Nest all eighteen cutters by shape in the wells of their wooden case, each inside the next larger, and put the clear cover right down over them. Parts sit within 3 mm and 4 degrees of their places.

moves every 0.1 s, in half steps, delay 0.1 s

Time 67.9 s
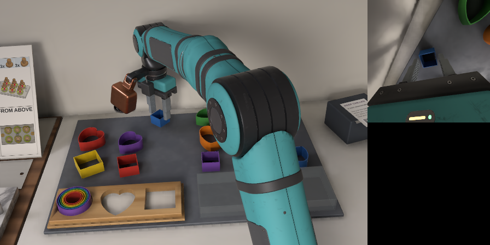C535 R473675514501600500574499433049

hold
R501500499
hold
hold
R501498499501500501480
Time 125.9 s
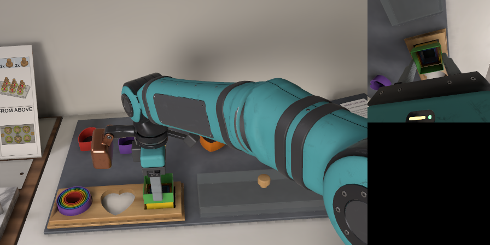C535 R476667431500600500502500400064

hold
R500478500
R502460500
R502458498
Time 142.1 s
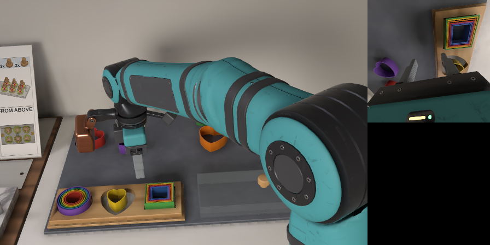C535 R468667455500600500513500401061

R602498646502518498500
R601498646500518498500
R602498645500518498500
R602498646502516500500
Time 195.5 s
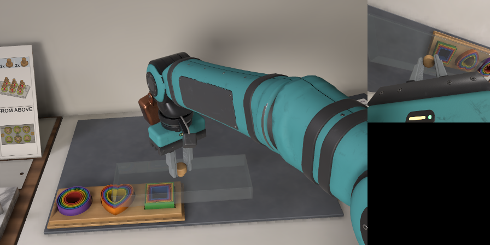C535 R483657432500600500415501448027

R337504490
R351512491
R385516493
R428512496
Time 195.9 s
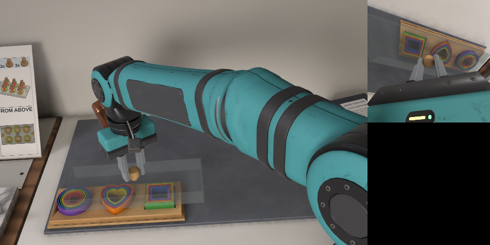C535 R458658430500600500415500448027

hold
hold
R499498497500500500500
hold
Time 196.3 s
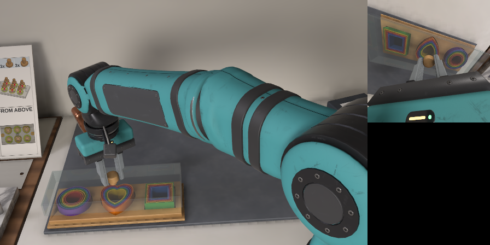C535 R452659430500600500415500448027

hold
hold
R504498500
R503502502
R503506502
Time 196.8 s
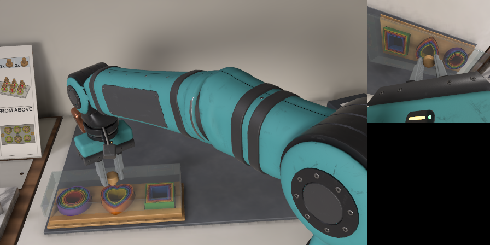C535 R452660430500600500415500448027

R503510499
R503510499
R502512497
R501512498
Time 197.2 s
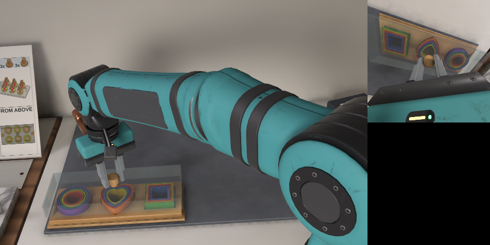C535 R452662430500600500415500448027

R501512498
R503512499
R503512499
R503512499
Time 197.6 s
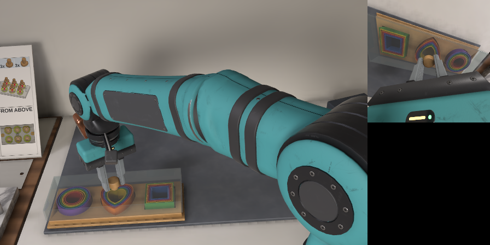C535 R452664430500600500415500448027

R501512498
R501512498
R501512498
R503510499
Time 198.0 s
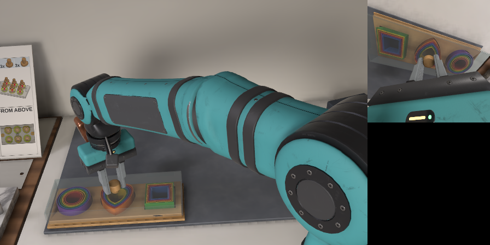C535 R452666430500600500415500448027

hold
hold
hold
R501496498
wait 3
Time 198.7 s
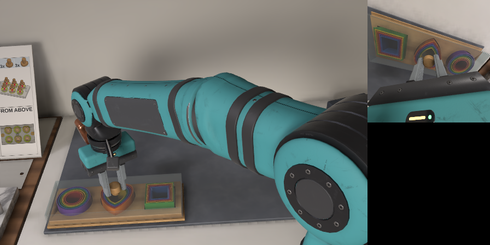C535 R452667430500600500415500448027

R503498499500500500516
hold
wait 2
R501492498
R501464498
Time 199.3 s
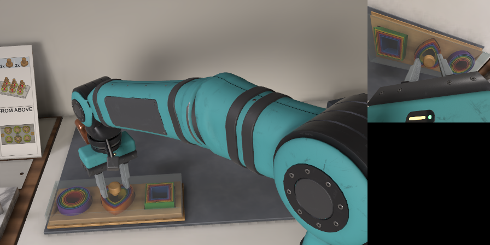C535 R452668431500600500415500448043

R501430498
R501394498
R504376498
R504378498
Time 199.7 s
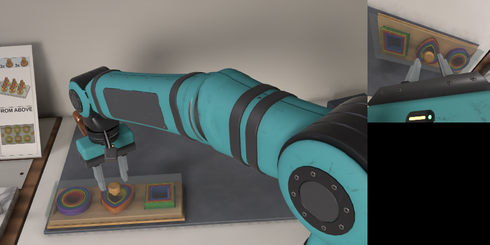C535 R452657431500600500415500448043

R504396498
R501430498
R501462498
hold
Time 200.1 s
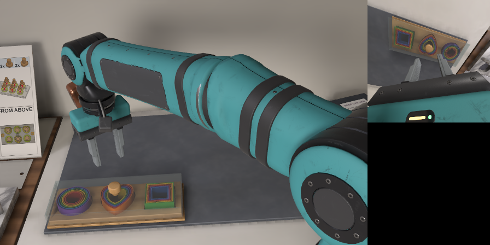C535 R452643430500600500415500448043

hold
hold
hold
hold
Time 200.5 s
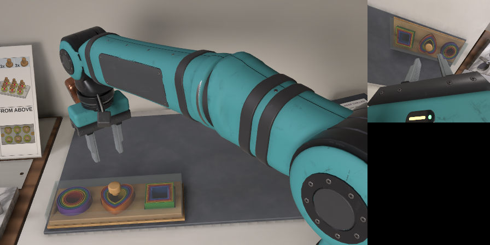C535 R452642430500600500415500448043

hold
R503496499
hold
hold
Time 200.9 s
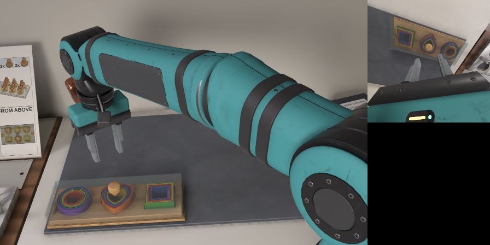C535 R452642430500600500415500448043

hold
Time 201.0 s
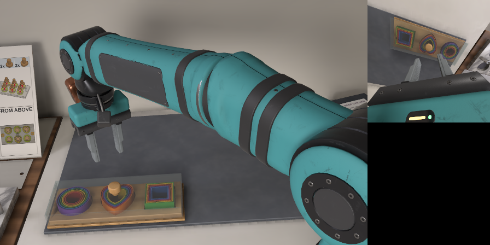C535 R452642430500600500415500448043

R504498498
done
